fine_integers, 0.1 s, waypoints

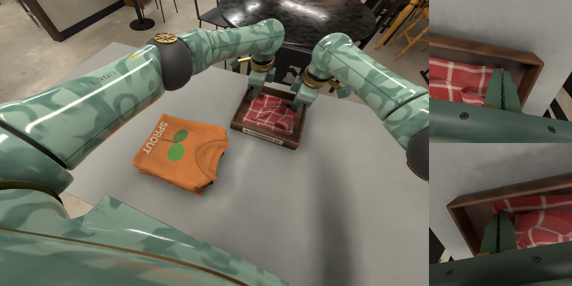R 671 -67 29, 12 6 -99, -99 3 -12, 2. L 688 72 27, 13 -6 -99, 99 -1 13, 2. Base. Camera 175 27 456, 49 21 -84, 39 -92 0
67130,-6734,2852,-21070,21552,-699,186,68839,7217,2694,21434,21077,767,195,0,0,0

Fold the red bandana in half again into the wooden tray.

67274,-6808,2781,-21082,21566,-735,1186,68942,7236,2721,21479,21163,735,1196,-15,19,3
